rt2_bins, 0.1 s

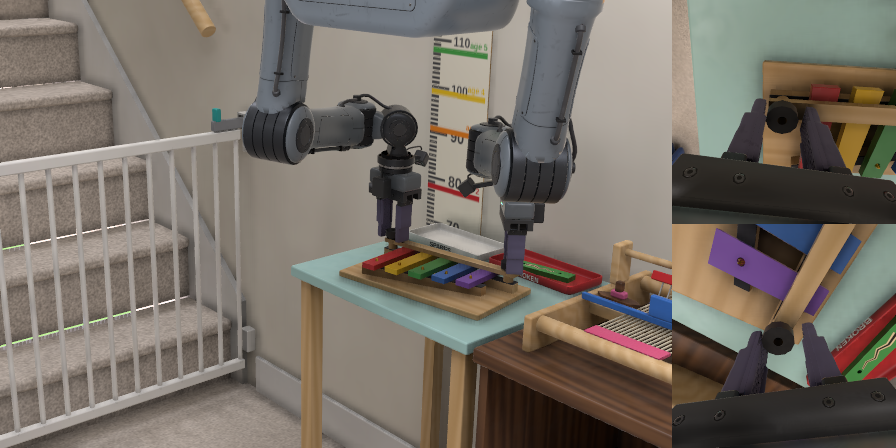R 345 39 65, 0 -1 -100, 72 69 0, 38. L 307 298 65, 0 1 -100, -2 -100 -1, 37. Base. Camera -933 -908 622, 64 71 -30, 74 -67 1

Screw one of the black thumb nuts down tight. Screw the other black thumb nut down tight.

0 127 128 128 130 127 161 153 129 128 128 126 129 155 137 128 128 128
